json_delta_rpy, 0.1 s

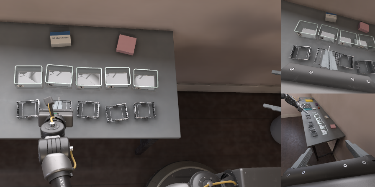R 407 -29 1117, 37 77 -51, 92 -26 28, 110. L 398 698 921, 70 0 -72, -1 -100 0, 1. Camera 50 610 2091, 32 -17 -93, -4 -99 17

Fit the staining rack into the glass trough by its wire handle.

{"left": {"position": {"x": 9.6, "y": -10.9, "z": 8.1}}}
